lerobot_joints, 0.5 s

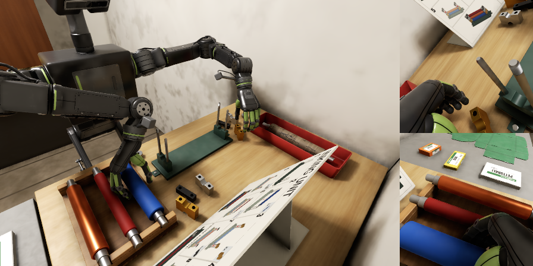R joints 111 12 -114 101 -96 96 6, 494 -78 860, 43 11 -90, -2 -99 -14, 52, tips 15 13 124, 21 81 126, 4 80 125, -13 81 122, -28 84 110. L joints 122 75 -122 97 103 -53 -9, 498 383 886, -1 0 -100, -89 45 1, 74, tips 15 -2 125, 21 -91 126, 4 -91 125, -13 -92 122, -27 -93 108. Torso joints 285. Base. Camera 867 -193 1321, -59 55 -60, 67 74 3
{"right_j1.pos": 111.1, "right_j2.pos": 11.6, "right_j3.pos": -114.4, "right_j4.pos": 100.7, "right_j5.pos": -96.0, "right_j6.pos": 96.2, "right_j7.pos": 5.7, "right_grip.pos": 54, "right_thumb_x.pos": 15.0, "right_thumb_y.pos": 13.2, "right_thumb_z.pos": 124.5, "right_index_x.pos": 21.0, "right_index_y.pos": 80.9, "right_index_z.pos": 125.7, "right_middle_x.pos": 4.3, "right_middle_y.pos": 79.8, "right_middle_z.pos": 125.3, "right_ring_x.pos": -12.7, "right_ring_y.pos": 81.5, "right_ring_z.pos": 121.6, "right_little_x.pos": -27.8, "right_little_y.pos": 83.5, "right_little_z.pos": 109.7, "left_j1.pos": 122.3, "left_j2.pos": 74.9, "left_j3.pos": -121.6, "left_j4.pos": 97.1, "left_j5.pos": 103.1, "left_j6.pos": -52.6, "left_j7.pos": -8.6, "left_grip.pos": 77, "left_thumb_x.pos": 15.1, "left_thumb_y.pos": -2.4, "left_thumb_z.pos": 124.8, "left_index_x.pos": 20.9, "left_index_y.pos": -91.2, "left_index_z.pos": 125.7, "left_middle_x.pos": 3.7, "left_middle_y.pos": -91.3, "left_middle_z.pos": 125.2, "left_ring_x.pos": -12.8, "left_ring_y.pos": -91.9, "left_ring_z.pos": 121.7, "left_little_x.pos": -27.4, "left_little_y.pos": -93.2, "left_little_z.pos": 107.7, "t1.pos": 285.0, "forward.pos": 0.0, "left.pos": 0.0, "turn_left.pos": 0.0}

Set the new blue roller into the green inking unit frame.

{"right_j1.pos": 111.1, "right_j2.pos": 11.8, "right_j3.pos": -114.4, "right_j4.pos": 100.9, "right_j5.pos": -96.1, "right_j6.pos": 96.1, "right_j7.pos": 5.8, "right_grip.pos": 24, "right_thumb_x.pos": 16.4, "right_thumb_y.pos": 40.9, "right_thumb_z.pos": 118.6, "right_index_x.pos": 20.6, "right_index_y.pos": 63.4, "right_index_z.pos": 123.3, "right_middle_x.pos": 4.2, "right_middle_y.pos": 69.4, "right_middle_z.pos": 123.6, "right_ring_x.pos": -12.7, "right_ring_y.pos": 68.5, "right_ring_z.pos": 121.7, "right_little_x.pos": -27.8, "right_little_y.pos": 71.5, "right_little_z.pos": 108.8, "left_j1.pos": 122.3, "left_j2.pos": 75.0, "left_j3.pos": -121.6, "left_j4.pos": 97.1, "left_j5.pos": 103.1, "left_j6.pos": -52.6, "left_j7.pos": -8.6, "left_grip.pos": 77, "left_thumb_x.pos": 15.1, "left_thumb_y.pos": -2.7, "left_thumb_z.pos": 124.8, "left_index_x.pos": 21.0, "left_index_y.pos": -90.8, "left_index_z.pos": 125.7, "left_middle_x.pos": 3.7, "left_middle_y.pos": -91.4, "left_middle_z.pos": 125.2, "left_ring_x.pos": -12.7, "left_ring_y.pos": -91.6, "left_ring_z.pos": 121.7, "left_little_x.pos": -27.4, "left_little_y.pos": -93.5, "left_little_z.pos": 107.9, "t1.pos": 284.9, "forward.pos": 0.0, "left.pos": -0.1, "turn_left.pos": 0.0}
